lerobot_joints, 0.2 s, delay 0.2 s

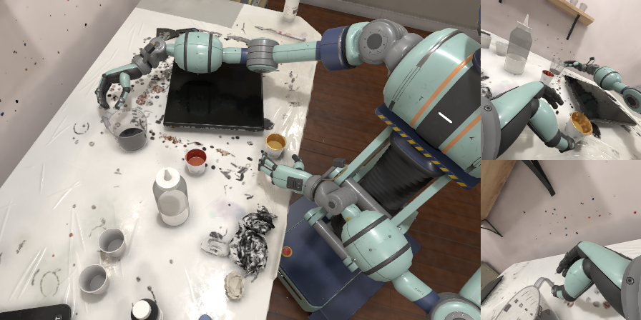R joints 28 51 9 45 99 -48 4, 621 -651 77, 64 65 -42, 71 -70 0, 26, tips 15 27 124, 21 67 125, 4 67 125, -12 68 122. L joints 57 16 -89 112 34 -30 96, 327 -225 71, -48 -72 -51, -83 55 0, 70, tips 15 -4 124, 24 -89 126, 6 -89 125, -10 -40 66. Torso joints 302. Camera 776 78 849, -38 -39 -84, -79 60 8
{"right_j1.pos": 28.5, "right_j2.pos": 50.8, "right_j3.pos": 9.3, "right_j4.pos": 45.5, "right_j5.pos": 99.3, "right_j6.pos": -47.5, "right_j7.pos": 4.3, "right_grip.pos": 27, "right_thumb_x.pos": 15.1, "right_thumb_y.pos": 26.6, "right_thumb_z.pos": 124.0, "right_index_x.pos": 20.9, "right_index_y.pos": 67.3, "right_index_z.pos": 125.4, "right_middle_x.pos": 4.1, "right_middle_y.pos": 67.3, "right_middle_z.pos": 124.9, "right_ring_x.pos": -12.4, "right_ring_y.pos": 67.6, "right_ring_z.pos": 121.7, "left_j1.pos": 57.0, "left_j2.pos": 16.2, "left_j3.pos": -89.3, "left_j4.pos": 112.2, "left_j5.pos": 33.9, "left_j6.pos": -30.4, "left_j7.pos": 95.6, "left_grip.pos": 73, "left_thumb_x.pos": 14.9, "left_thumb_y.pos": -4.4, "left_thumb_z.pos": 124.4, "left_index_x.pos": 23.8, "left_index_y.pos": -89.2, "left_index_z.pos": 125.5, "left_middle_x.pos": 6.0, "left_middle_y.pos": -89.1, "left_middle_z.pos": 125.2, "left_ring_x.pos": -10.1, "left_ring_y.pos": -40.1, "left_ring_z.pos": 66.1, "t1.pos": 301.9}

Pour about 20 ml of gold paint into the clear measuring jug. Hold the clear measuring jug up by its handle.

{"right_j1.pos": 33.3, "right_j2.pos": 47.1, "right_j3.pos": 6.6, "right_j4.pos": 41.5, "right_j5.pos": 97.5, "right_j6.pos": -45.4, "right_j7.pos": 2.0, "right_grip.pos": 27, "right_thumb_x.pos": 15.1, "right_thumb_y.pos": 25.6, "right_thumb_z.pos": 124.5, "right_index_x.pos": 20.9, "right_index_y.pos": 66.6, "right_index_z.pos": 125.6, "right_middle_x.pos": 4.1, "right_middle_y.pos": 66.6, "right_middle_z.pos": 125.4, "right_ring_x.pos": -12.4, "right_ring_y.pos": 67.5, "right_ring_z.pos": 121.7, "left_j1.pos": 52.0, "left_j2.pos": 10.2, "left_j3.pos": -89.1, "left_j4.pos": 108.7, "left_j5.pos": 28.3, "left_j6.pos": -32.8, "left_j7.pos": 96.4, "left_grip.pos": 73, "left_thumb_x.pos": 15.1, "left_thumb_y.pos": -4.6, "left_thumb_z.pos": 124.4, "left_index_x.pos": 23.8, "left_index_y.pos": -88.8, "left_index_z.pos": 125.6, "left_middle_x.pos": 6.0, "left_middle_y.pos": -89.3, "left_middle_z.pos": 125.3, "left_ring_x.pos": -10.2, "left_ring_y.pos": -40.2, "left_ring_z.pos": 66.8, "t1.pos": 301.9}
